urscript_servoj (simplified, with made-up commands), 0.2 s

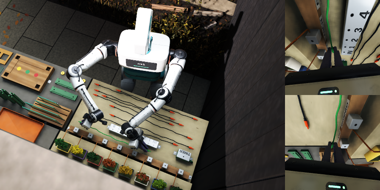R joints 109 32 -120 83 86 -96 -28, 532 -343 81, 0 -52 -85, 96 -24 15, 11. L joints 96 -9 -117 39 84 -90 -48, 639 112 58, 24 50 -83, -97 15 -19, 11. Torso joints 300. Base. Camera 990 117 1793, -39 -5 -92, -15 99 2
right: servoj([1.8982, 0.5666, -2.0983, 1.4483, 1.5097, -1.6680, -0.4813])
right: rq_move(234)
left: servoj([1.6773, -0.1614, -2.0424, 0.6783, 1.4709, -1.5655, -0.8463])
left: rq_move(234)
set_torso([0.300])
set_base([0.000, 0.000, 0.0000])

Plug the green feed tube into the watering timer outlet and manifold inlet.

right: servoj([1.9616, 0.5928, -2.0538, 1.4796, 1.5760, -1.6709, -0.4293])
right: rq_move(255)
left: servoj([1.7480, -0.0699, -2.0020, 0.8325, 1.4834, -1.5624, -0.6554])
left: rq_move(255)
set_base([0.000, 0.000, -0.0001])
